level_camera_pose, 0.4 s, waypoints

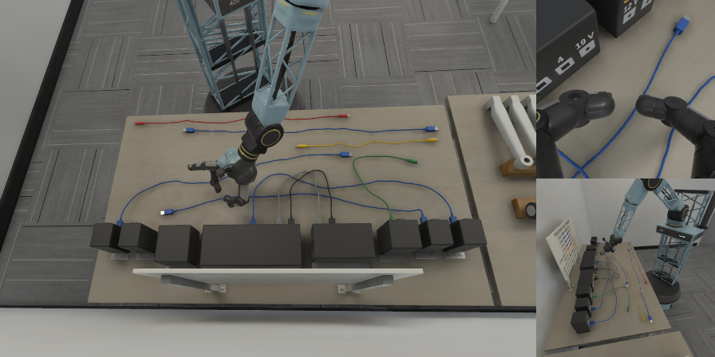R -209 890 312, -54 73 -41, -66 -7 74, 20, tips 0 -23 158, 30 125 157, 0 20 160, -30 122 159. Base. Camera 976, -7 92 38, 100 7 0
R448723328446573459434493574020t500500500i500500500m500500500r500500500 B500500500

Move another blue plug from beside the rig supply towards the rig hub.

R408731324434574485468490594020m500502500r500503497
